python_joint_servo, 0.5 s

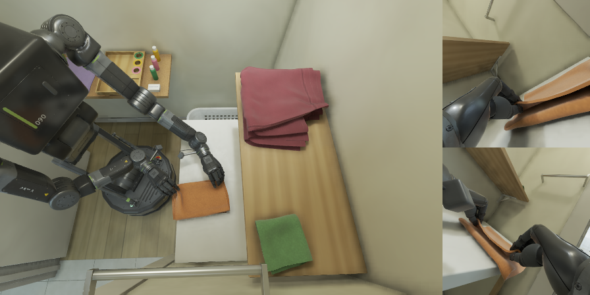R joints 15 3 -69 69 -75 -81 111, 448 -26 38, 75 -21 -63, 59 -24 78, 0, tips 15 40 126, 21 55 126, 4 50 126, -12 48 122, -28 49 109. L joints 29 4 -14 37 130 -40 -128, 607 65 39, 59 -50 -63, -48 41 -78, 0, tips 15 -39 126, 22 -52 126, 3 -51 126, -13 -47 122, -27 -49 109. Torso joints 384. Base. Camera 692 -132 987, -13 37 -92, 92 38 3
right.servo_j([0.266, 0.059, -1.203, 1.202, -1.303, -1.411, 1.937])
right.gripper.move(0.000)
right.move_thumb(0.015, 0.040, 0.126)
right.move_index(0.021, 0.055, 0.126)
right.move_middle(0.004, 0.050, 0.126)
right.move_ring(-0.012, 0.048, 0.122)
right.move_little(-0.028, 0.049, 0.109)
left.servo_j([0.507, 0.061, -0.241, 0.639, 2.278, -0.700, -2.241])
left.gripper.move(0.000)
left.move_thumb(0.015, -0.039, 0.126)
left.move_index(0.022, -0.052, 0.126)
left.move_middle(0.003, -0.051, 0.126)
left.move_ring(-0.013, -0.047, 0.122)
left.move_little(-0.027, -0.049, 0.109)
torso.move(0.384)
base.move(0.000, 0.000, 0.000)

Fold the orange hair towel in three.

right.servo_j([0.264, 0.062, -1.202, 1.218, -1.303, -1.413, 1.926])
right.move_thumb(0.015, 0.049, 0.122)
right.move_index(0.020, 0.050, 0.124)
right.move_middle(0.004, 0.050, 0.124)
right.move_ring(-0.013, 0.052, 0.122)
right.move_little(-0.028, 0.053, 0.109)
left.servo_j([0.495, 0.067, -0.249, 0.673, 2.270, -0.683, -2.218])
left.move_thumb(0.016, -0.049, 0.122)
left.move_index(0.021, -0.049, 0.125)
left.move_middle(0.004, -0.050, 0.125)
left.move_ring(-0.013, -0.051, 0.122)
left.move_little(-0.028, -0.052, 0.109)
